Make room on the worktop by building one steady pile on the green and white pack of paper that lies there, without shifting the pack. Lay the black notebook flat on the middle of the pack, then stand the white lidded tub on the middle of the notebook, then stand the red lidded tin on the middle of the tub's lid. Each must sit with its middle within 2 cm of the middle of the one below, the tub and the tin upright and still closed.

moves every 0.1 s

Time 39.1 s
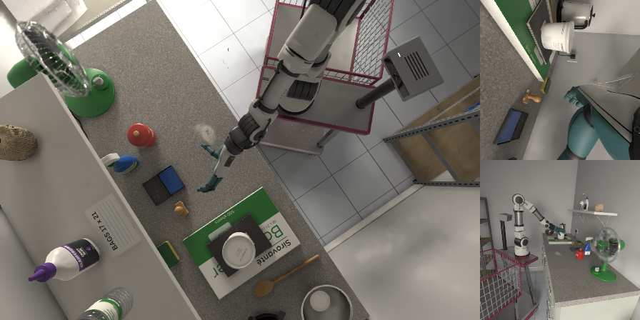C586 R468733262414551498503500400096t515472614i521621614m504622616r487622611e555644350

R488504516500500499500e489501510
R490502514500499499500e481503517
R489503514e478504520
R489504514500500499500e479505520
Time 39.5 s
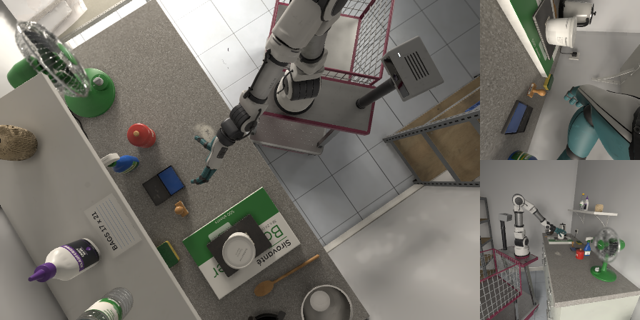C586 R463735267415552497504500400096t515472614i521621614m504622616r487622611e548645357

R490504514500500499500e479506521
R481507525500499498500e468513537
R470513538500498497500e455525557
R464518545500498496500e451535567
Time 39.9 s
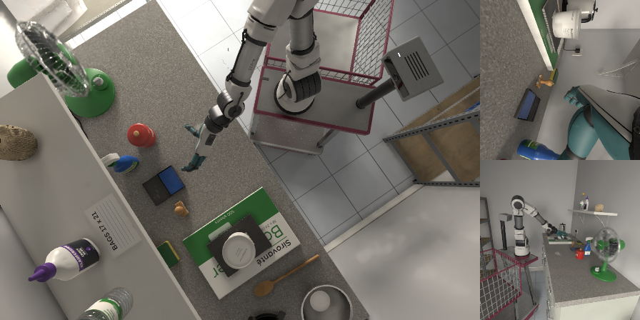C586 R452741280417555495506500400096t515472614i521621614m504622616r487622611e534652374

R464519545500498497500e460541564
R465519540500498497500e466541554
R467521533500498497500e468540543
R475520519e472532527
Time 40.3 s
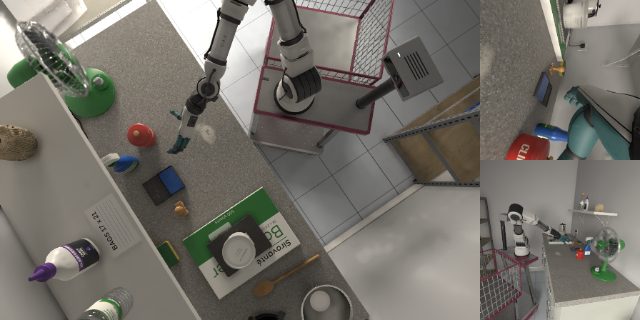C586 R437750295419559492509500400096t515472614i521621614m504622616r487622611e518669397

R482517509e475526515
R491509502e484514506
Re494505501
hold
hold
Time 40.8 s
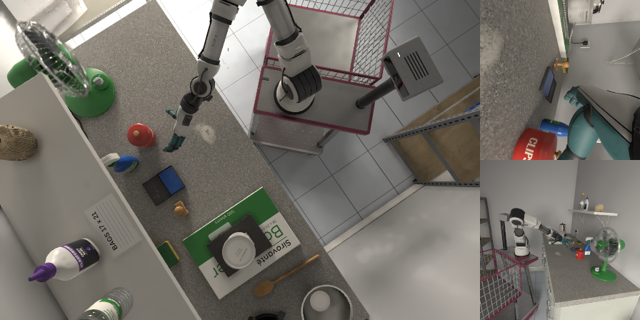C586 R433754296419559493509500400096t515472614i521621614m504622616r487622611e510676401

hold
hold
hold
R501497501
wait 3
